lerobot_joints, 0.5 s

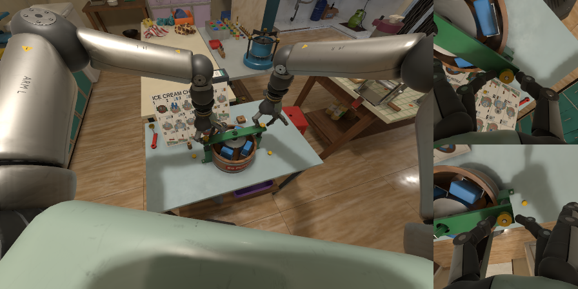R joints 109 17 -126 78 -63 23 -135, 620 -143 218, 0 0 -100, 28 -96 0, 34, tips 0 -27 145, 23 99 133, 0 25 147, -23 102 129. L joints 106 25 -113 105 -70 10 133, 503 110 218, -1 0 -100, -82 58 0, 34, tips 0 27 145, 23 -102 129, 0 -25 147, -23 -103 129. Torso joints 761. Base. Camera 127 10 736, 55 8 -83, 14 -99 0
{"right_j1.pos": 108.8, "right_j2.pos": 16.6, "right_j3.pos": -126.2, "right_j4.pos": 78.4, "right_j5.pos": -63.0, "right_j6.pos": 23.1, "right_j7.pos": -134.7, "right_grip.pos": 27, "right_thumb_x.pos": 0.0, "right_thumb_y.pos": -26.9, "right_thumb_z.pos": 145.3, "right_index_x.pos": 23.0, "right_index_y.pos": 98.6, "right_index_z.pos": 132.7, "right_middle_x.pos": 0.0, "right_middle_y.pos": 24.5, "right_middle_z.pos": 146.9, "right_ring_x.pos": -23.0, "right_ring_y.pos": 102.3, "right_ring_z.pos": 129.2, "left_j1.pos": 106.3, "left_j2.pos": 25.5, "left_j3.pos": -113.3, "left_j4.pos": 105.1, "left_j5.pos": -70.4, "left_j6.pos": 10.3, "left_j7.pos": 133.2, "left_grip.pos": 27, "left_thumb_x.pos": 0.0, "left_thumb_y.pos": 26.9, "left_thumb_z.pos": 144.6, "left_index_x.pos": 23.0, "left_index_y.pos": -102.3, "left_index_z.pos": 129.2, "left_middle_x.pos": 0.0, "left_middle_y.pos": -24.7, "left_middle_z.pos": 146.6, "left_ring_x.pos": -23.0, "left_ring_y.pos": -102.7, "left_ring_z.pos": 129.0, "t1.pos": 761.4, "forward.pos": 0.0, "left.pos": 0.0, "turn_left.pos": 0.0}

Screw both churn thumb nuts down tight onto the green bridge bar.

{"right_j1.pos": 108.8, "right_j2.pos": 16.6, "right_j3.pos": -126.2, "right_j4.pos": 78.3, "right_j5.pos": -63.0, "right_j6.pos": 23.3, "right_j7.pos": -134.8, "right_grip.pos": 18, "right_thumb_x.pos": 0.0, "right_thumb_y.pos": -20.9, "right_thumb_z.pos": 145.3, "right_index_x.pos": 23.0, "right_index_y.pos": 102.1, "right_index_z.pos": 129.2, "right_middle_x.pos": 0.0, "right_middle_y.pos": 18.5, "right_middle_z.pos": 146.9, "right_ring_x.pos": -23.0, "right_ring_y.pos": 101.8, "right_ring_z.pos": 130.0, "left_j1.pos": 106.2, "left_j2.pos": 25.5, "left_j3.pos": -113.2, "left_j4.pos": 105.0, "left_j5.pos": -70.5, "left_j6.pos": 10.3, "left_j7.pos": 133.3, "left_grip.pos": 19, "left_thumb_x.pos": 0.0, "left_thumb_y.pos": 20.4, "left_thumb_z.pos": 144.6, "left_index_x.pos": 23.0, "left_index_y.pos": -102.3, "left_index_z.pos": 129.1, "left_middle_x.pos": 0.0, "left_middle_y.pos": -19.7, "left_middle_z.pos": 146.6, "left_ring_x.pos": -23.0, "left_ring_y.pos": -101.9, "left_ring_z.pos": 129.6, "t1.pos": 761.4, "forward.pos": -0.1, "left.pos": 0.0, "turn_left.pos": 0.0}
